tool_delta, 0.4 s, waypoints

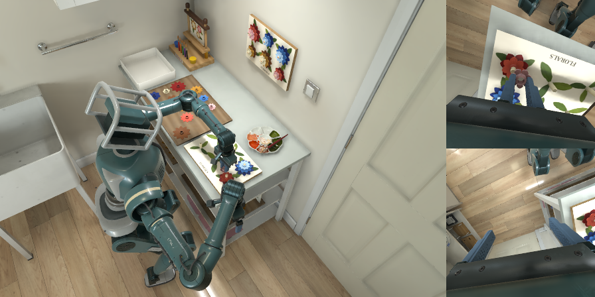R 56 1153 569, -1 100 0, -40 -1 92, 110. L 32 1238 868, -1 100 -1, -63 0 77, 21. Base. Camera 1335, 2 78 62, 100 -2 0

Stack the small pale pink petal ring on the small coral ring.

R500500500 L499482524500499498495 B500500500
